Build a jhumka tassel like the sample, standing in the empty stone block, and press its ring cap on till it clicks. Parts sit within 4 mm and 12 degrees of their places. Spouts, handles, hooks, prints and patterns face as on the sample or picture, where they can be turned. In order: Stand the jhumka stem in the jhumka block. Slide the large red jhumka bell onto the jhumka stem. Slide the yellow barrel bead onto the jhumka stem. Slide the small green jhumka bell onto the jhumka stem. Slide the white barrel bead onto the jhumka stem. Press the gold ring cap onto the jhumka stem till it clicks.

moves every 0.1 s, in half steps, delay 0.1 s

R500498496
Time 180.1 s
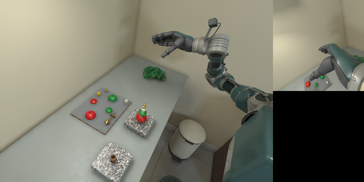C542 R534561389412545482472483594096t515488623i521606624m504606625r487607622l472604602e631602408

Rm500498500
Ri498500500m500481499r500489501l500498501
Ri496500500m500456485r500458494l502476507
Ri495500500m502444462r502436467l506446496
Rm502457456r503447447l507438468
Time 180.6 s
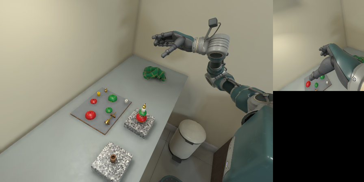C542 R534561389412545482472483594081t515488623i518606624m504563611r488565615l474579609e631602408

Ri498500500m502480467r502475452l504460454
Rm501495486
Rm500498493l501500485
Ri499499500m500500495r500500498l501500494
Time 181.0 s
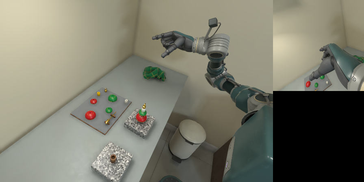C542 R534561389412545482472483594072t515488623i516605624m506543578r490540567l478539564e631602408

R496504495501498497500t500506501i499494501l501500496
R491510493502496495500t500511501i500489501
R482518488501492493500t500512501i500486501
R470530482502486488500t500513500i500487500
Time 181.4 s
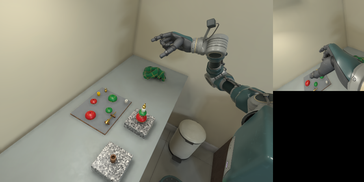C542 R532563388414548480469483593056t515498624i515594625m506543574r490540567l479539560e629603408

R458542479503482481500t500513500i500487500
R449552474505478476500t500513500i500488500
R444558472507474475500t500514500i500487500
R443562470504474474500t500512500i500488500
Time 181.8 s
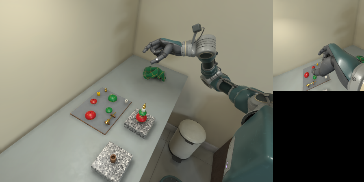C542 R522574383427561469452486586033t515513624i515578625m506543574r490540567l479539560e622605408

R443562468504474474500t500510500i500489500
R443560468506474473500t500508500i500495500
R441560469506474473500t500498500i500499500
R441562469504474474500t501509498i501489497m500500499r500500498l500500499
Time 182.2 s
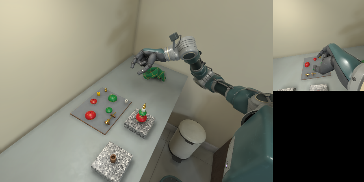C542 R511588376448575459434495575019t515523624i515570625m506543574r490540567l479539560e611606406

R441564469504474474500t500501500i500498500m500500501r500500499l501500500
R441562469505474476500t500507499i500494499m500501500
R441560469505474476500t501519495i502484495m500500498r500501498l500500498
R443560468505474476500t500502500i500499500m500501500r500501500l499500500
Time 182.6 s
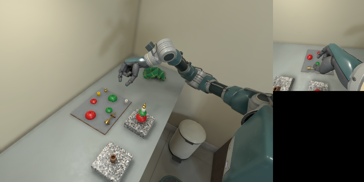C542 R499602370472584453421507560008t515530623i516561624m506544573r490540565l479539559e598607401

R448556470506478478500t500496502i499507502m500500501r500500501l500500501
R456548473505482481500t499489503
R468534481504486485500
R479524487502490490500
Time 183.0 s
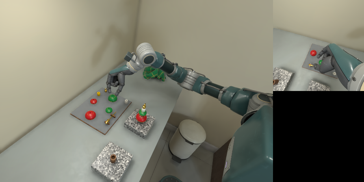C542 R490613365491588453414518549014t515526624i515567626m506544574r490540566l479539560e586605396

R490512491
R498504494
hold
hold
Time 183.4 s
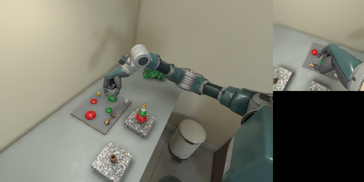C542 R488615364494588453414519547015t515526624i515568626m506544574r490540566l479539560e585606395

hold
hold
hold
R500498496
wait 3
Re502488506
R500498496e507468517
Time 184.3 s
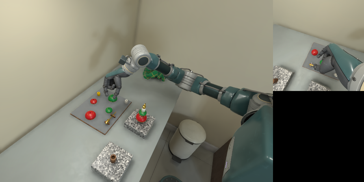C542 R488615364494588453414519547015t515526624i515568626m506544574r490540566l479539560e585605396

Re513448525
Re516440526
Re514438522
R501498497500498500500e512436519
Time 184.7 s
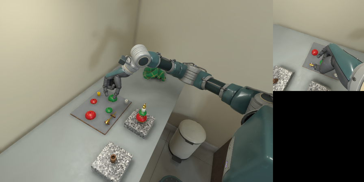C542 R488615364494588453414519547015t515526624i515568626m506544574r490540566l479539560e588593401

Re511434515
Re509434511
Re508438508
hold
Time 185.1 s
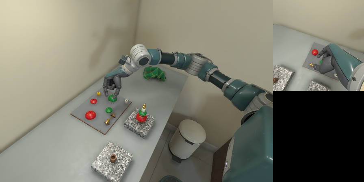C542 R488615364494588453414519546015t515526624i515568626m506544574r490540566l479539560e591579404

R500498496
hold
hold
Re502416495
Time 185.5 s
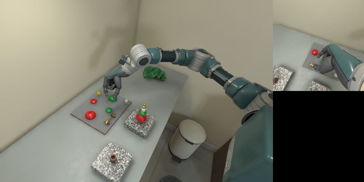C542 R488615364494588453414519547015t515526624i515568626m506544574r490540566l479539560e591578404

Re506400493
hold
hold
hold
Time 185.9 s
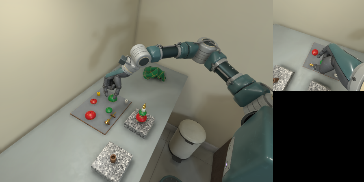C542 R488615364494588453414519547015t515526624i515568626m506544574r490540566l479539560e592565403

R501504497
R500514496e498518501
R501530497e498532501
R501544497e498542501
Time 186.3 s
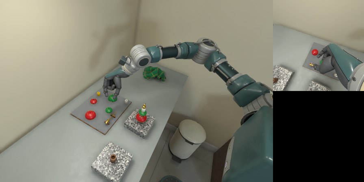C542 R488617364494588453414519547015t515526624i515568626m506544574r490540566l479539560e592568403

R501542497e498542501
R501532497e497534499
R501530497e499534498
R501536497e497542499
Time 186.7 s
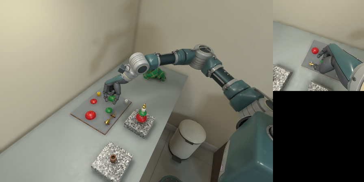C542 R488626364494588453414519547015t515526624i515568626m506544574r490540566l479539560e592576403

R498540496e497544499
R499540498e497544499
R501542497e500546500
R501542497e500548500
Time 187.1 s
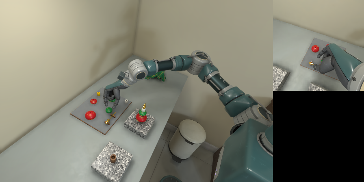C542 R488634364494588453414519547015t515526624i515568626m506544574r490540566l479539560e591585403

R501540497e497546499
R501530497e499540498
R501514497e500524500
hold
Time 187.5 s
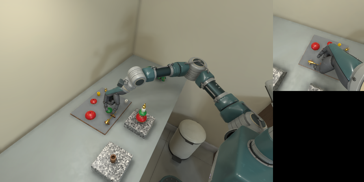C542 R488642364494588453414519547015t515526624i515568626m506544574r490540566l479539560e592593403

hold
hold
hold
hold
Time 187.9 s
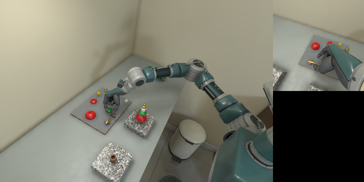C542 R488642364494588453414519547015t515526624i515568626m506544574r490540566l479539560e592593403

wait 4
R500502496
R499508492
R497518488
R495530483
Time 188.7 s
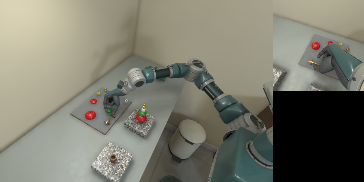C542 R488644363494588453414519547015t515526624i515568626m506544574r490540566l479539560e591594403

R495540478
R496542480
R497538484
R497526488
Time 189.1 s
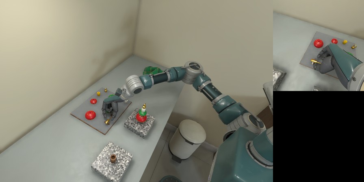C542 R487652360494588453414519547015t515526624i515568626m506544574r490540566l479539560e588597402

R499518492
R500510496
hold
hold
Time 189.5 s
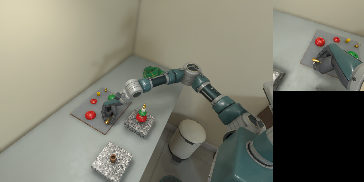C542 R487655359494588453414519547015t515526624i515568626m506544574r490540566l479539560e588599402

Rt500503500i500496500
Rt500506500i500494500
Ri500494500
Rt500505500i501494500
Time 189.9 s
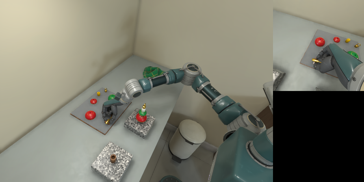C542 R487655359494588453414519547008t515530624i515563626m506544574r490540566l479539560e588599402

Rt500504500i501493500
Rt500504500i501493500
Rt500502500i500498499
Rt500504499i501493498m500500499r500500499l500500499
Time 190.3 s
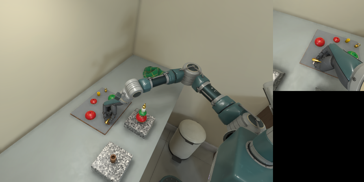C542 R487655359494588453414519547004t515533625i516560627m506544574r490540566l479539560e588599402

Rt501508497i502489496m500500497r500500497l500500497
Rt500506498i501491497l501500497
R501496497t501504499i501494498m500500497r500500497
R501488497m500500497r500500497l501501497e499488498
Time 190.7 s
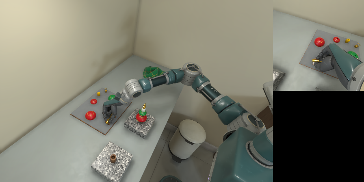C542 R487655359494588453414519547002t515534624i516557625m506544571r490540563l479539557e588599402

R501476497m500500497
R500456491504498500500m500500497r500501498
R503442488510494502500
R505442476517488504500
